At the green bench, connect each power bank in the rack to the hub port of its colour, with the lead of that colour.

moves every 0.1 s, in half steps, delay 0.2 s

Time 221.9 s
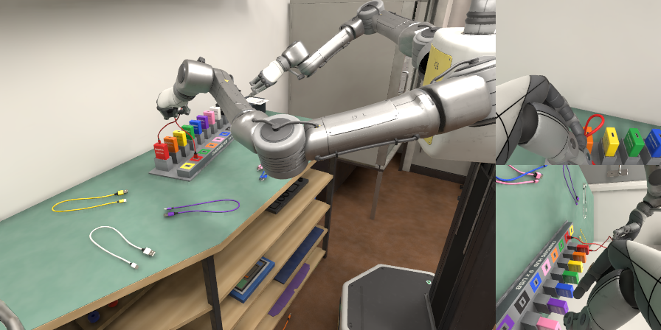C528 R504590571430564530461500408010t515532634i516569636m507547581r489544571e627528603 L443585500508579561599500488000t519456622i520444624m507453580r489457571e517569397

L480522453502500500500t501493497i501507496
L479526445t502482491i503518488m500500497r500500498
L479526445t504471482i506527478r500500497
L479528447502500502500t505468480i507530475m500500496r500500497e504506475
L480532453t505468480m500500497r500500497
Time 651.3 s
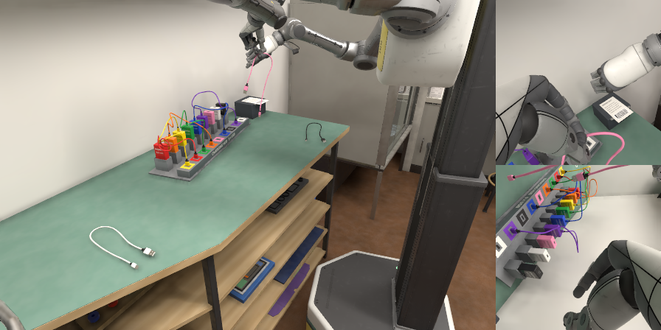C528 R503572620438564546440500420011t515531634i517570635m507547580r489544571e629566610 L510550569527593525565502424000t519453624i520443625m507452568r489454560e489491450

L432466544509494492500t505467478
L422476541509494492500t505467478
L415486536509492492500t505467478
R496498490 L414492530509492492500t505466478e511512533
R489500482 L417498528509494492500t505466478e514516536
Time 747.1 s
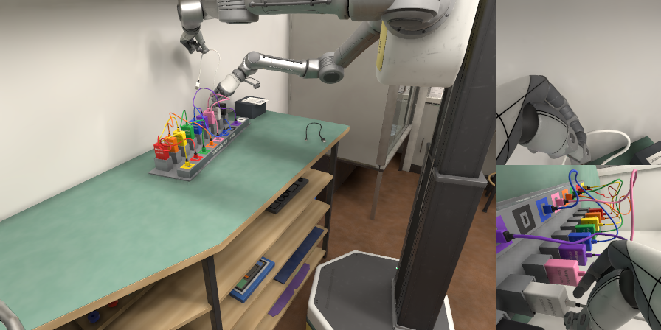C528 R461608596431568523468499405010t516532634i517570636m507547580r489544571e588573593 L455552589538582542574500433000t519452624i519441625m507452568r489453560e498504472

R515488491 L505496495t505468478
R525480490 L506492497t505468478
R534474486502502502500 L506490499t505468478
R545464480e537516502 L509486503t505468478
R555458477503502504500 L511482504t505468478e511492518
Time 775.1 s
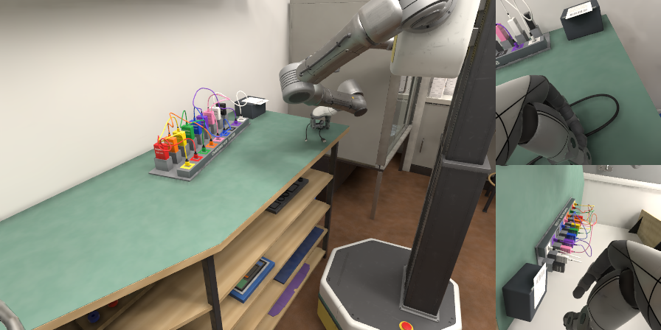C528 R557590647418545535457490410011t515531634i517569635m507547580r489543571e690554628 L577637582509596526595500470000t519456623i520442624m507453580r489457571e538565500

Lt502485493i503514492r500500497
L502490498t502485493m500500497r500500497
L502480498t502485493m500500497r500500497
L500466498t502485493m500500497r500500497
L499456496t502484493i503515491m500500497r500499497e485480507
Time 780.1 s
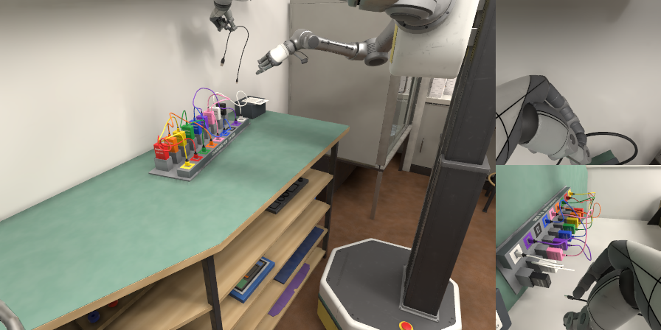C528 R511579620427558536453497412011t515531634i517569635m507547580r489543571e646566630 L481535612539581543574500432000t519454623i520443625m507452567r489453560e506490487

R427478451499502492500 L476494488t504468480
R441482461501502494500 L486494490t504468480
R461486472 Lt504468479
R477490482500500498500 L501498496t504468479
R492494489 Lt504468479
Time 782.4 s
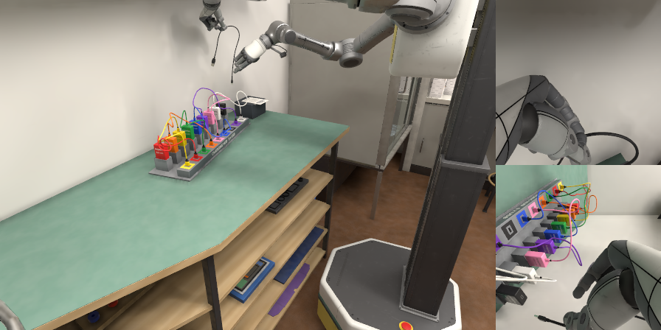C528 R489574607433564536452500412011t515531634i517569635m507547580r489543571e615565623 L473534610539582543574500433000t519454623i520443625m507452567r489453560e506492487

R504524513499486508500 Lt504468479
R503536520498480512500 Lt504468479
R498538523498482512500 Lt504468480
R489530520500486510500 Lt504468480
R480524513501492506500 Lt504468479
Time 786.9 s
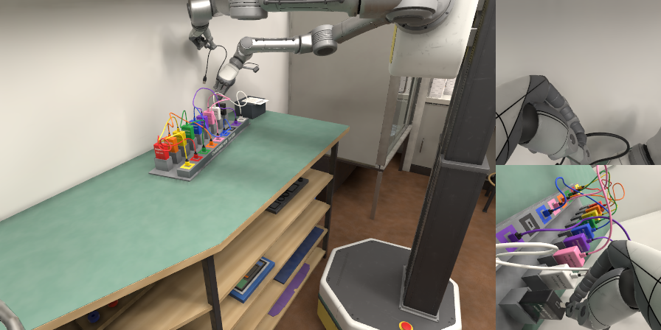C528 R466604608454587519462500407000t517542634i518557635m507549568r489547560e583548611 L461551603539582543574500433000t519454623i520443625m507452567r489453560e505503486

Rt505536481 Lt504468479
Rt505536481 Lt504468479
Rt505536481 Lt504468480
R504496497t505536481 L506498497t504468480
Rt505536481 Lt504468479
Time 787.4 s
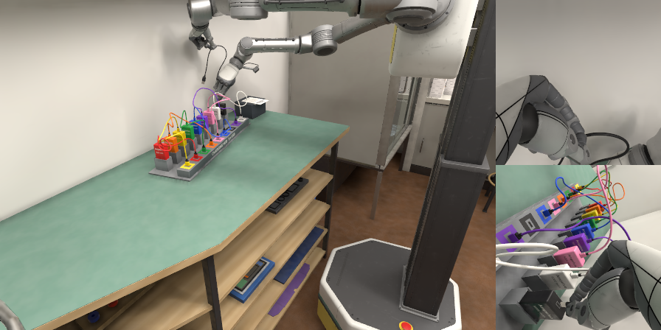C528 R466604608454587519462500407000t517543634i518558636m507549568r489547560e583549611 L461551603539582543574500433000t519454623i520443625m507452567r489453560e505503486

R506496497t505536481 Lt504468479
Rt505536481 Lt504468479
Rt505536481 Lt504468480
Rt505536481 Lt504468480
R502500500492498501500t505536481 Lt504468479
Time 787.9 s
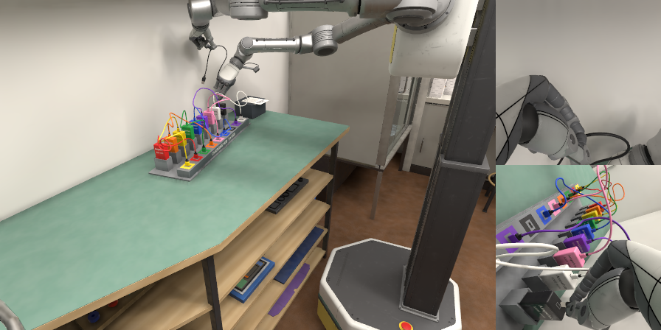C528 R466603608454587519462500407000t517543634i518558636m507549568r489547560e583549611 L462551603539582543574500433000t519454623i520443625m507452567r489453560e505503486

R504506501480496501500t505536481 L505502495t504468479
R504508499478496502500t505536481 L504506497t504468479
R500504500488498502500t505536481 L502504498t504468480
R498500500t505536481 L502500498t504468480
R500500498t505536481 L502498498t504468479
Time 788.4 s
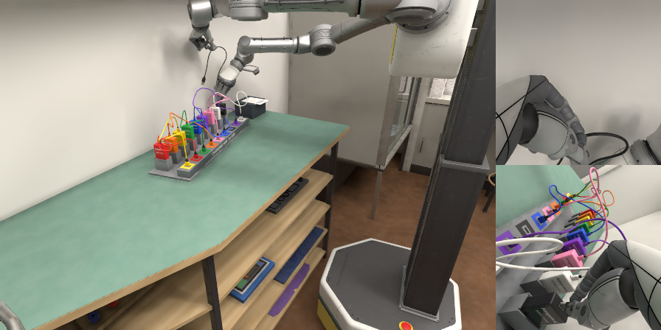C528 R466605609452588507464488407000t517543634i518558636m507549568r489547560e581548609 L462552603539582543574500433000t519454623i520443625m507452567r489453560e505504486

R500498498t505536481 L500498498t504468479
R500496498t505536481 Lt504468479
R502498498502500502500t505536481 Lt504468480
R503498495503500506500t505536481 L503498495t504468480
R506498497504500512500t505536481 Lt504468479
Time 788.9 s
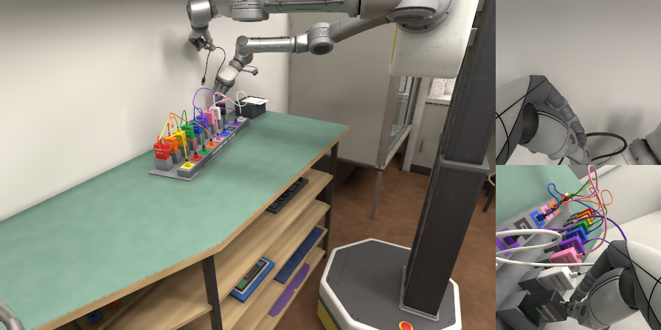C528 R465606609452588507465488407000t517543634i518558636m507549568r489547560e578546607 L461552603539582543574500433000t519454623i520443625m507452567r489453560e505505487

R508500497508500521500t505536481 Lt504468479
R509500494510500527500t505536481 L506496497t504468479
R511502494513500528500t505536481 L508498497t504468480
R511502494511500529500t505536481 L507498495t504468480
R511504494508498527500t505536481 L507498493t504468479
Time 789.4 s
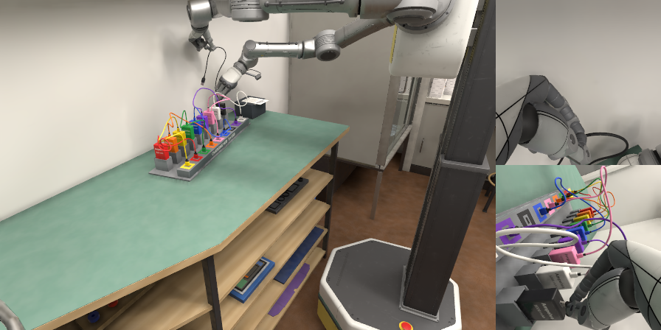C528 R465605609441580511466488407000t517543634i518558636m507549568r489547560e586554611 L461552603539582543574500433000t519454623i520443625m507452567r489453560e505505487

R510504496507494519500t505536481 L505498495t504468479
R506504497506492511500t505536481 L503500495t504468479
R502504498503498506500t505536481 L503502495t504468480
R501506496500510500500t505536481 L503502495t504468480
R503508495t505536481 Lt504468479
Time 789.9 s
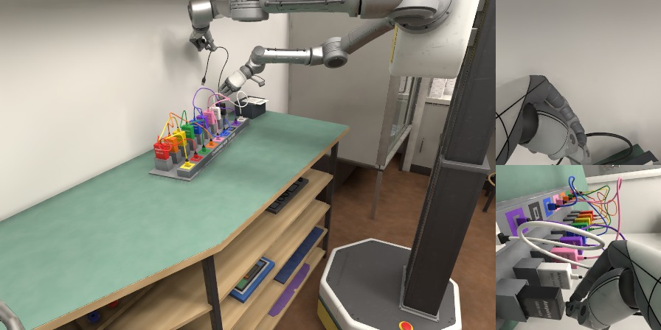C528 R467606608426565515472490405000t517543634i518558636m507549568r489547560e595562612 L462553603539582543574500433000t519454623i520443625m507452567r489453560e505505486

R502508498500494498500t505536481 L504500497t504468479
R500510500500490498500t505536481 L502504498t504468479
R500510498498498498500t505536481 Lt504468480
Rt505536481 L502502498t504468480
R502510498500502498500t505536481 Lt504468479
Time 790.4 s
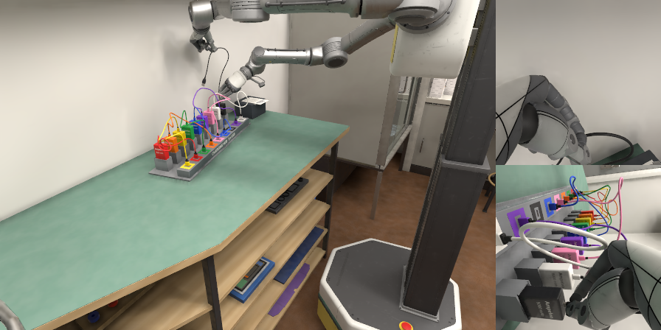C528 R467606608426565515472489405000t517543634i518558636m507549568r489547560e595562612 L462553603539582543574500433000t519454623i520443625m507452567r489453560e505505486

Rt505536481 Lt504468479
Rt505536481 Lt504468479
Rt505536481 Lt504468480
Rt505536481 Lt504468480
Rt505536481 Lt504468479
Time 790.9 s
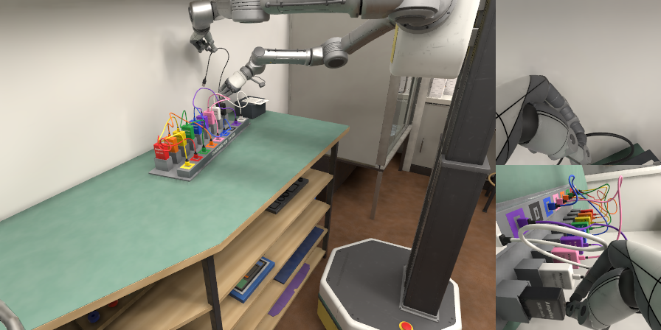C528 R467607608426566515471489405000t517543634i518558636m507549568r489547560e595562612 L462554603539582543574500433000t519454623i520443625m507452567r489453560e505506486

Rt505536481 L499500496t504468479
Rt505536481 Lt504468479
Rt505536481 L500500498t504468480
Rt505536481 Lt504468480
R502510498t505536481 L502500498t504468479
Rt505536481 Lt504468479
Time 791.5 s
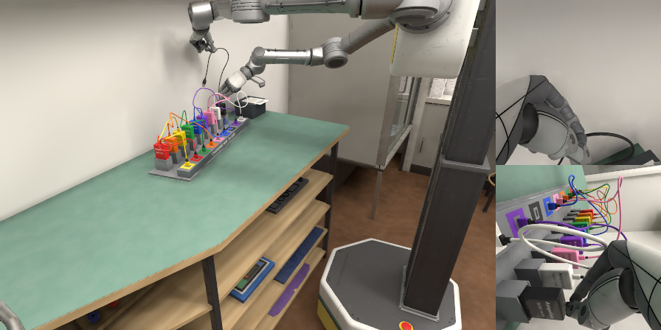C528 R467607608426566515471489405000t517543634i518558636m507549568r489547560e595562612 L462554603539582543574500433000t519454623i520443625m507452567r489453560e505506487

R502512500497496496500t505536481 Lt504468479
R500514502495492495500t505536481 Lt504468480
R500514500495492497500t505536481 Lt504468480
R502514498t505536481 Lt504468479
R502516498498498498500t505536481 Lt504468479
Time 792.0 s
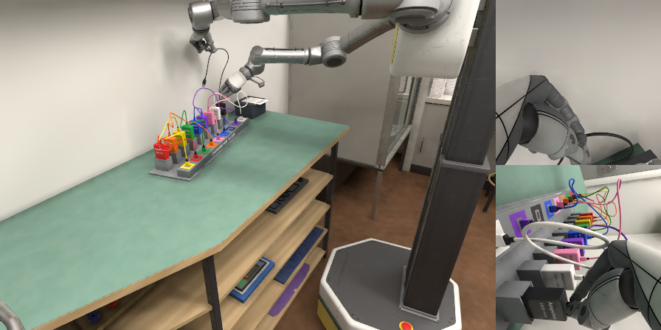C528 R467607609427567511474487404000t517543634i518558636m507549568r489547560e593561611 L462554603539582543574500433000t519454623i520443625m507452567r489453560e505506487

R500518500t504536481 Lt504468479
R500518498497500496500t504536481 Lt504468480
Rt504536481 Lt504468480
Rt504536481 Lt504468479
Rt504536481 Lt504468479
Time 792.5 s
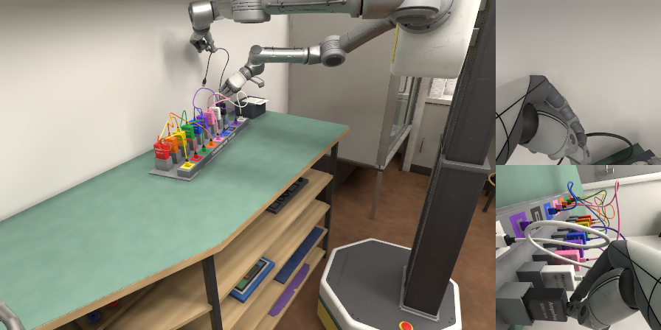C528 R467608609427568509475485404000t517543634i518558636m507549568r489547560e592560611 L462554603539582543574500433000t519454623i520443625m507452567r489453560e505506487

Rt504536481 Lt504468479
Rt504536481 Lt504468480
Rt504536481 Lt504468480
Rt504536481 L498500498t504468479
Rt504536481 Lt504468479
Rt504536481 Lt504468479
Rt504536481 Lt504468480
Rt504536481 Lt504468480
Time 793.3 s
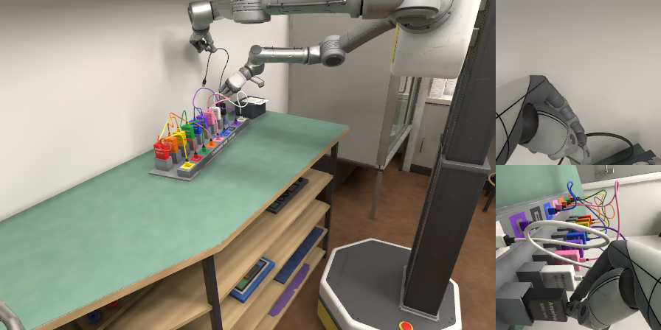C528 R467608609427568509475485404000t517543634i518558636m507549568r489547560e592560611 L462554603539582543574500433000t519454623i520443625m507452567r489453560e505506487

R500514498502500498500t504536481 Lt504468479
R500508498504502499500t504536481e496494501 Lt504468479
R501502496504502499500t504533484i507466481m500500501r500500501 Lt504468479
R501500496504502499500t502518492i504481491m500501503r500498505 Lt504468480
R501498496t500502499i501497498m500497507r500497508 L504498497t504468480
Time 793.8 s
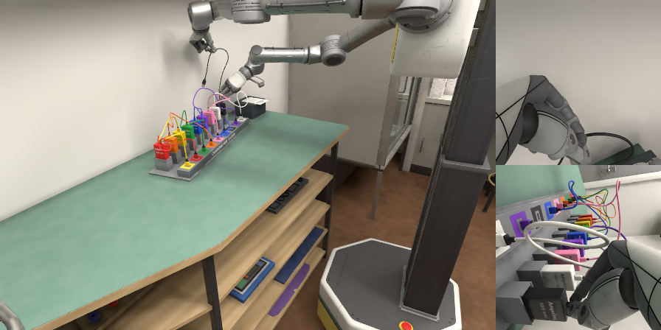C528 R467607609427567511474487404000t517543634i518558636m507549568r489547560e592560612 L461554603539582543574500433000t519454623i520443625m507452567r489453560e505506487

Rt499493501i499507500m500498510r500500507 Lt504468479
Rt498488501i499512500r500499506 Lt504468479
Rt498487501i499513500m499501505 Lt504468479
Rt499493500i499507500 Lt504468480
Rt500499499i500501500 Lt504468480
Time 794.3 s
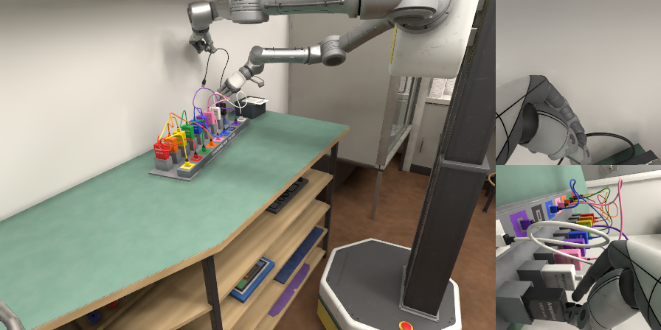C528 R467608608427568512474488404006t516534634i517567635m507547579r489544570e593560612 L461554603539582543574500433000t519454623i520443625m507452567r489453560e505506487

Lt504468479
Rt500502500 Lt504468479
Lt504468479
Lt504468480
Lt504468480
Lt504468479
Lt504468479
L507496495t504468479
Lt504468480
L505496493t504468480
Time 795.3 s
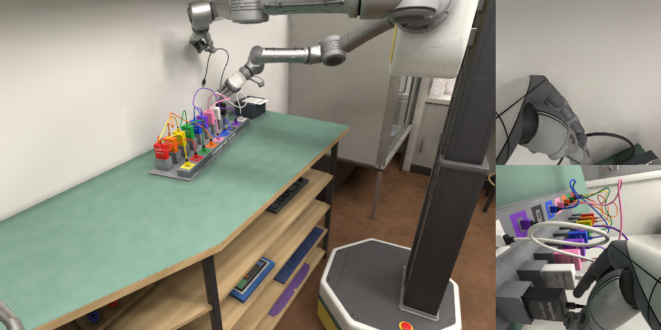C528 R467607608427568512474488404011t515532634i517570635m506547580r489543571e593560613 L461554603539582543574500433000t519454623i520443625m507452567r489453560e505506486

Lt504468479
Lt504468479
Lt504468479
R506494497 Lt504468480
R512488496 Lt504468480
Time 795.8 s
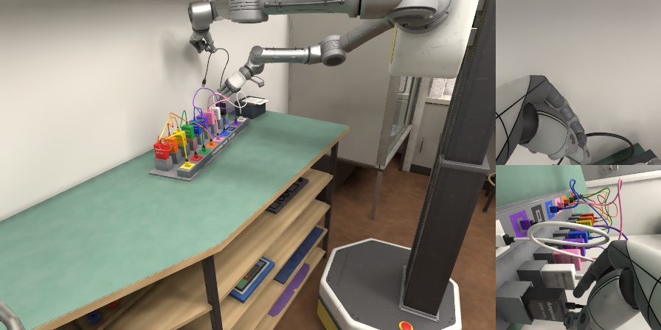C528 R467608608427568512474488404011t515532634i517570635m506547580r489543571e593560613 L462554603539582543574500433000t519454623i520443625m507452567r489453560e505505486

R519478495 L506494497t504468479
R527468492 L506490497t504468479
R537456490502504502500 L507484495t504468479
R544446485505506503500 L507480495t504468480
R549436476507508505500 L511478494t504468480
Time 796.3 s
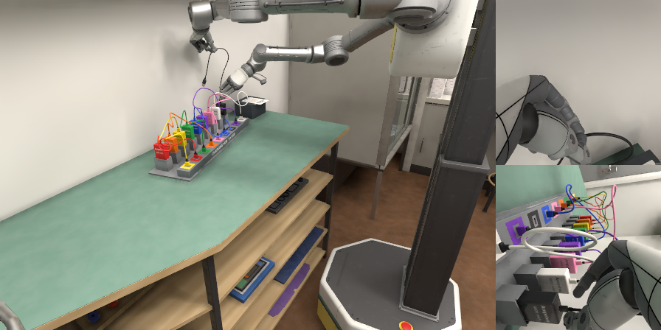C528 R470603608427567512474489404011t515532634i517570635m506547580r489543571e598560616 L462554603539582543574500433000t519454623i520443625m507452567r489453560e504505486

R554432469509512507500 L519476493t504468479
R554434457510514509500e528510510 L524476488t504468479e496478488
R549438441510514511500e535546480 L530480483t504468479e495474481
R547448427510514511500e523566454 L539488479t504468480
R543458418511514508500e509564444 L545494476t504468480
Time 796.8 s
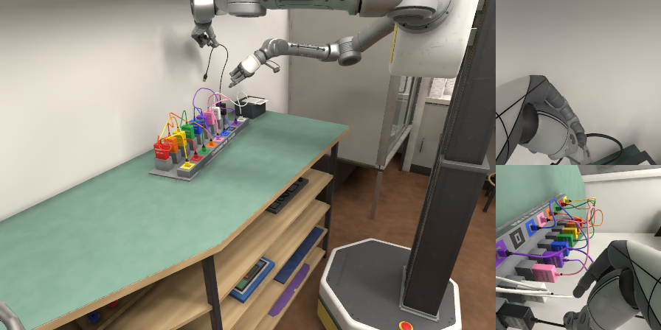C528 R483587602426563524465494407011t515532634i517570635m506547580r489543571e614563624 L465548602539582543574500433000t519454623i520443625m507452567r489453560e503500482

R535464417509512507500e499552443 L551502475t504468479
R530474424507510507500e493546444 L555510475t504468479
R523480444507508505500e493534455 L555514477t504468479
R516486463505506503500 L555520477t504468479
R509492478 L551522479t504468480
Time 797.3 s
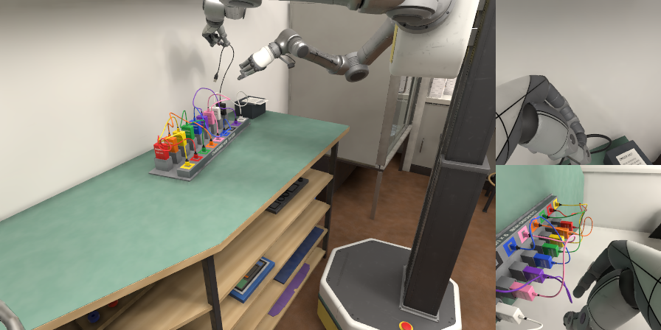C528 R494575582425555537455499411011t515532634i517570635m506547580r489543571e618579610 L477548596538582543574500433000t519454623i520443625m507452567r489453560e501494472

L545522480t504468480
L538520484t504468479
L532516487t504468479
L523510490t504468479
L517508493t504468479
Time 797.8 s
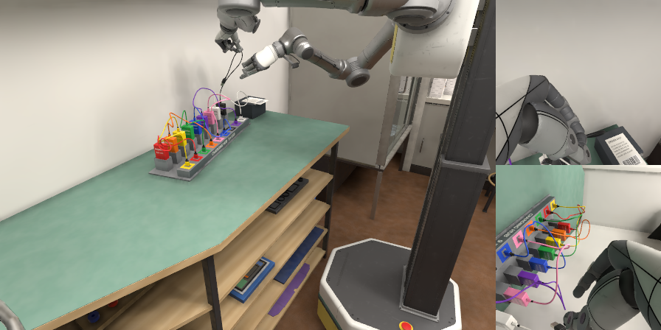C528 R496573577425553540452500412011t515532634i517570635m506547580r489543571e617582606 L489553591538582543574500433000t519454623i520443625m507452567r489453560e499499464

L512504496t504468479
L506500497t504468479
Lt504468479
Lt504468479
Lt504468479
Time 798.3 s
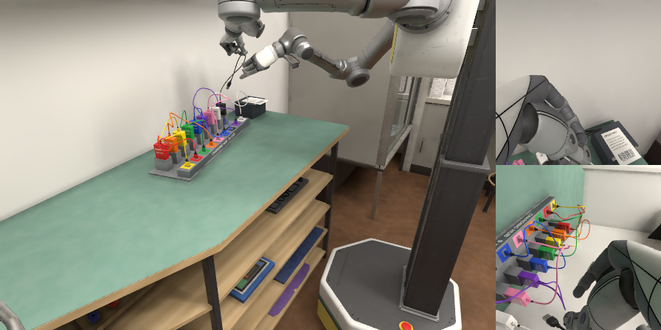C528 R496573577425553540452500412011t515532634i517570635m506547580r489543571e617582606 L493556590539582543574500433000t519454623i520443625m507452567r489453560e498502462

Lt504468479
Lt504468479
R502500500 L502498500t504468479
Lt504468479
Lt504468479
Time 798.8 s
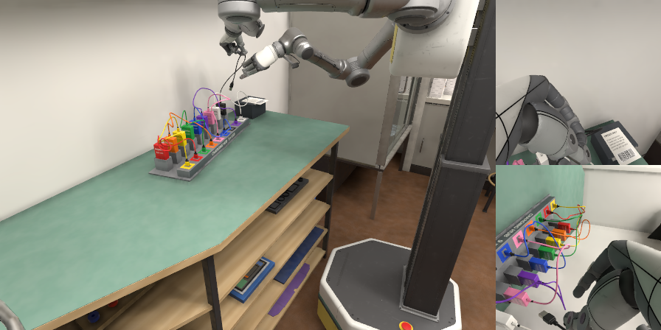C528 R496573577425553540452500412011t515532634i517570635m506547580r489543571e617582606 L493556590539582543574500433000t519454623i520443625m507452567r489453560e498502462

R502498498 Lt504468479
Lt504468479
L502498498500502500500t504468479
R500500500501498504500 L502498498500506500500t504468479
R501504504501494508500 L501500496500510500500t504468479
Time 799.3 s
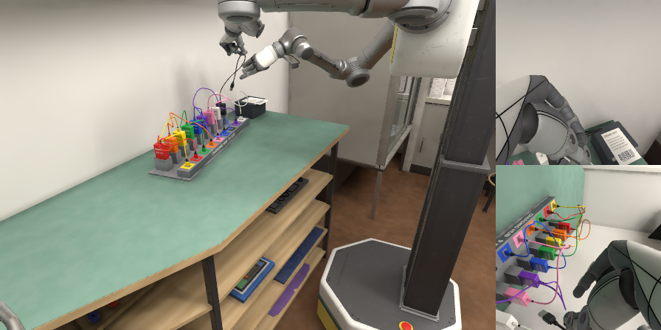C528 R496574577425553540452500412011t515532634i517570635m506547580r489543571e617582606 L493556590539582543574500433000t519454623i520443625m507452567r489453560e498502463

R501508508502488512500 L501500494500516500500t504468479
R500510510502486514500 L499498492500522500500t504468479
R500512510503482518500 L497496492498528502500t504468479
R498516512504480522500 L499496492500530502500t504468479
R498518514504480522500 L503496493500528500500t504468479e500524514
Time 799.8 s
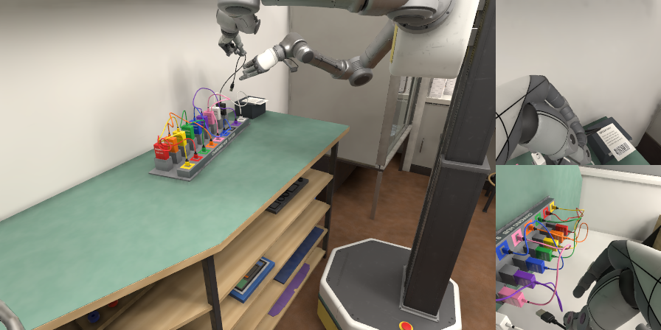C528 R495575578419546535459497409011t515532634i517570635m506547580r489543571e622582609 L492556589544581537565500424000t519454623i520443625m507452567r489453560e499496464

R496516513504478522500 L503498491500524500500t504468479
R496514511504478522500 L503498493500518500500t504468479
R496516511504480522500 L501500494500512500500t504468479
R496516511504480522500 Lt504468479
R496516513503480520500 Lt504468479
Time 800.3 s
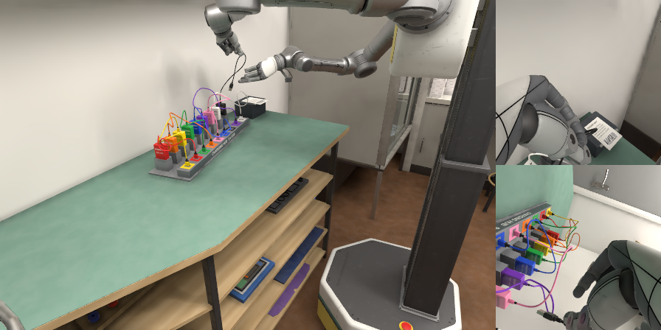C528 R494579581407529521476495403011t515532634i517570635m506547580r489543571e629575620 L492556587551582527546500411000t519454623i520443625m507452567r489453560e499499466

R498514514503482518500 L504496497t504468479
R498510512502486514500 Lt504468479
R499504506502488510500 Lt504468479
R500502500501492506500 Lt504468479
Lt504468479
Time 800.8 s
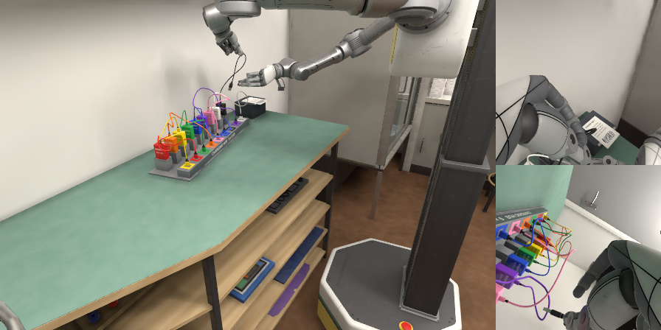C528 R492583585401509504495495400011t515532634i517570635m506547580r489543571e624555634 L492556587552582525543500410000t519454623i520443625m507452567r489453560e499500466

Lt504468479
Lt504468479
Lt504468479
Lt504468479
Lt504468479
R501498496 Lt504468479
Lt504468479
Lt504468479
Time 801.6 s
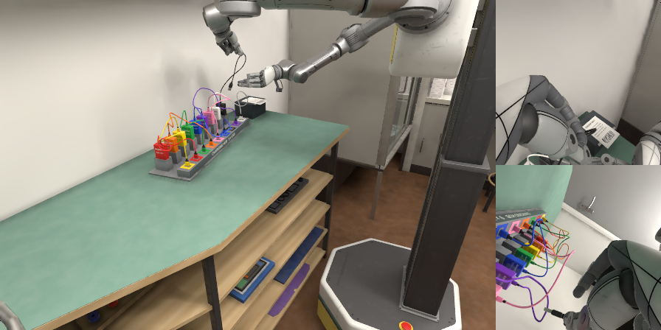C528 R492584585400507501499495400011t515532634i517570635m506547580r489543571e622551635 L492556587552582525543500410000t519454623i520443625m507452567r489453560e499500466

Lt504468479
Lt504468479
Lt504468479
R497498496500498500500 Lt504468479
R492498499 Lt504468479
R484498501500494502500 Lt504468479
R476500502500492502500e447460499 Lt504468479
R472500503502490502500 Lt504468479
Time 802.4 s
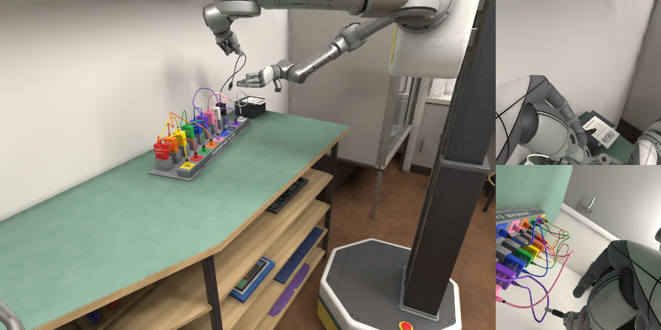C528 R490584585400507499501495400011t515532634i517570635m506547580r489543571e620550635 L492556587552582525543500410000t519454623i520443625m507452567r489453560e499500466

R472500505502490502500 Lt504468479
R478500502500492502500 Lt504468479
R486498500500494500500 Lt504468479
Lt504468479
R500498498 Lt504468479
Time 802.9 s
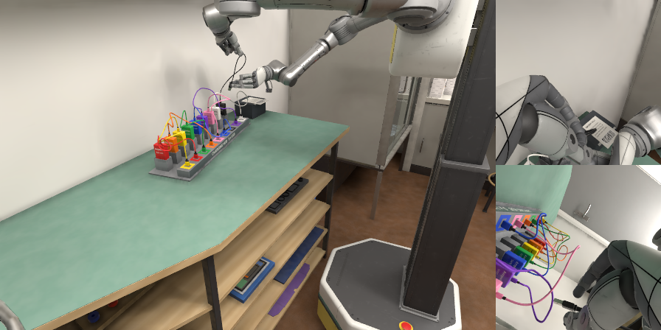C528 R483584586401505491509496400011t515532634i517570635m506547580r489543571e608541634 L492556587552582525543500410000t519454623i520443625m507452567r489453560e499500466

Lt504468479
Lt504468479
Lt504468479
R504498497 Lt504468479
Ri499501500 Lt504468479
R504498499502500502500t501504500i500497500 Lt504468479
Ri500496500 Lt504468479
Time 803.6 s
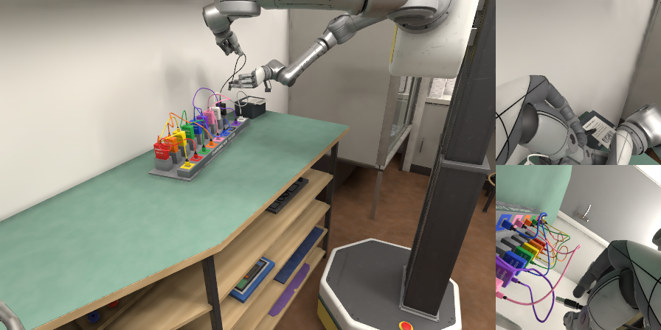C528 R483584586401505490510496401011t515532634i517570635m506547580r489543571e607540634 L492556587552582525543500410000t519454623i520443625m507452567r489453560e499500466

Rt501505500 Lt504468479
Rt501504500i500496500 Lt504468479
Rt501504500i500496500 Lt504468479
Rt500504500i500496500 Lt504468479
Rt500504500i500495500 Lt504468479
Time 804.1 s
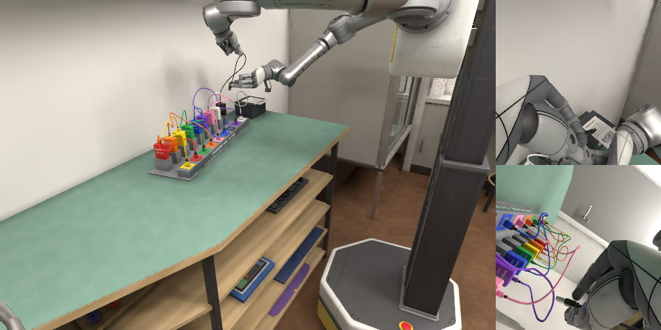C528 R483584587401505490510497401003t516537634i517566635m506547580r489543571e607540634 L492556587552582525543500410000t519454623i520443625m507452567r489453560e499500466

Rt501504500 Lt504468479
Rt500502499 Lt504468479
Rt501516493i503483493m500500498r500500498 Lt504468479
Rt503530486i506470485m500500496r500500497 Lt504468479
Rt504536481i507465479r500500497 Lt504468479
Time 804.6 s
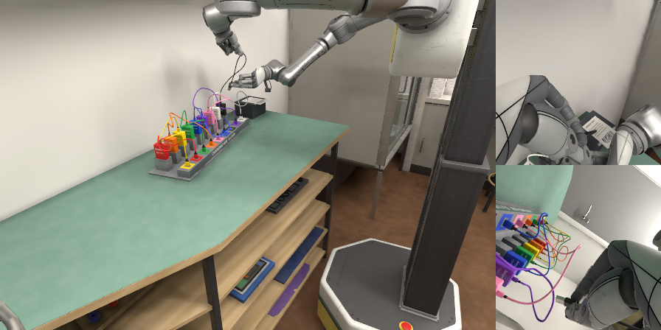C528 R483584587401505490510497401000t517541634i517562636m506547580r489543571e607540634 L492556587552582525543500410000t519454623i520443625m507452567r489453560e499500466

R503500493500502498500t504535482m501500497r500500497 L500500498500496500500t504468479
R503504491499504496500t504535482i507465480m501500497r500500497 L496504499500492500500t504468479
R504508487499504494500t504535481m500500497r500501497 L493510495500490500500t504468479
R505514483498506490500t504535481m500500497r500501497 L492514491500490500500t504468480
R505520479500510486500t504535482m500500497r500501497 L492520487500490502500t504468480
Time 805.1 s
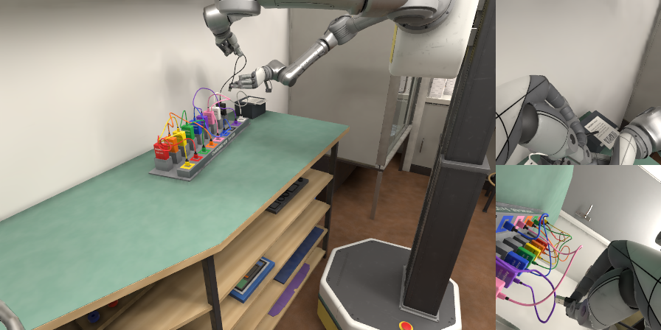C528 R483585586401506491509496400000t517543633i518560635m507548575r489543566e608541634 L491557587551582526546500411000t519454623i520443625m507452567r489453560e499500466

R504524473499512484500t504534482m500500497r500501497 L493528483500490502500t504468479e499500496
R505528471499514480500t504534482m500500497 L495532481500490500500t504468479e499504494
R507528470499514480500t504535482m500500497r500501498 L495532481500490500500t504468479e499502496
R507528468499514480500t504535482m500501497r500501499 L492534479500490500500t504468479
R507530468499514480500t504534482r500501499 L491536479500488500500t504468479
